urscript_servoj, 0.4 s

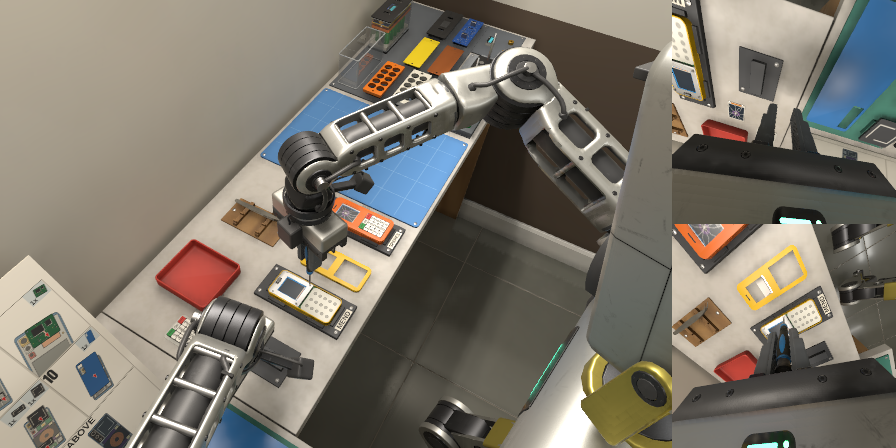R joints 110 12 -107 83 -69 81 164, 462 -10 107, 1 0 -100, -99 13 -1, 16. L joints 115 48 -118 117 91 -66 80, 428 177 61, 20 -7 -98, -22 97 -11, 20. Torso joints 304. Base. Camera 160 307 759, 38 -48 -79, -76 -65 3
servoj([1.9190, 0.2046, -1.8596, 1.4405, -1.2057, 1.4129, 2.8608]) # right
rq_move(218) # right
servoj([2.0009, 0.8417, -2.0600, 2.0478, 1.5957, -1.1596, 1.3937]) # left
rq_move(208) # left
set_torso([0.304])
set_base([0.000, 0.000, 0.0000])

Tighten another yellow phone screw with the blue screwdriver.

servoj([1.9194, 0.2072, -1.8575, 1.4347, -1.1974, 1.4201, 2.8598]) # right
rq_move(255) # right
servoj([2.0011, 0.8414, -2.0596, 2.0469, 1.5968, -1.1601, 1.3929]) # left
set_base([0.000, 0.000, -0.0001])
